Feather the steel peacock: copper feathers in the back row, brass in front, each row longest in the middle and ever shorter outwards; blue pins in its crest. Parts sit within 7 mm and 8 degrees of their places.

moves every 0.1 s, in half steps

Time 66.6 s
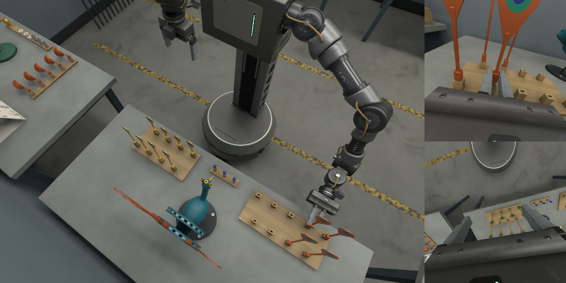C564 R468654418500600500580500440110e427573467 L584740275444514418417500557013e633676359

L499470502
hold
L500492500
hold
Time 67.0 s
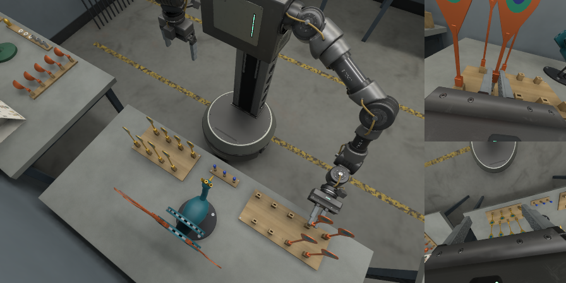C564 R468654418500600500580500440110e427573467 L585736276444514418418500557013e635672359

L500498500
hold
L494498500
L485496502
L465492505501500502500
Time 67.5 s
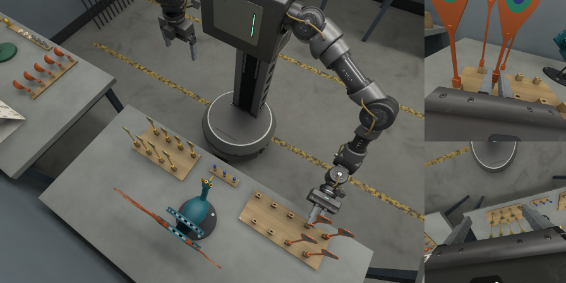C564 R468654418500600500580500440110e427573467 L583736276444514418418499557013e635672359

L444490507503500505500
L419488508507500510500
L400486507510500515500e471502479
L389480502513502520500e463502475
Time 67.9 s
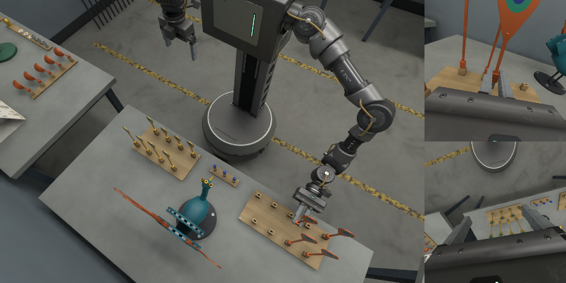C564 R468654418500600500580500440110e427573467 L567733277443514419418490556013e632672356

L390478498516502525500e458504473
L391474494519502528500
L396472491519502528500
L399468488519502528500
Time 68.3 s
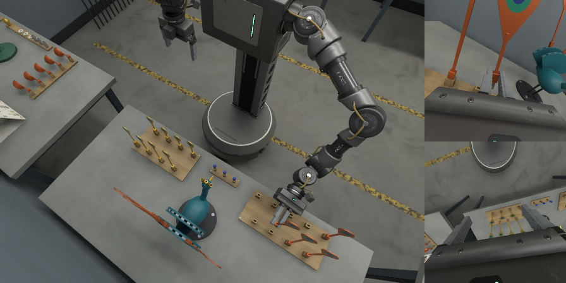C564 R468654418500600500580500440110e427574467 L546728276439513422423468555013e624673352

L404466485519500528500
L406462479519500528500
L411462477521500529500
L414462473520500531500
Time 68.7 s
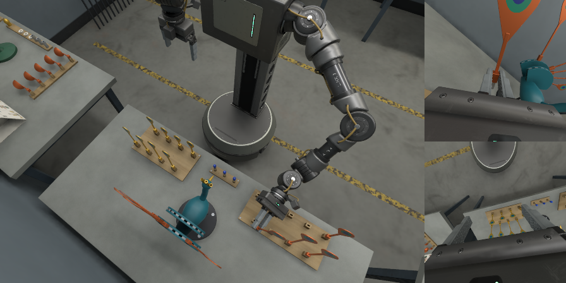C564 R468654418500600500580500440110e427574467 L530723272437512423430449550013e615674348

L414460473520500531500
L417460470521500529500
L417458464521500529500
L418458460521500529500e433498481
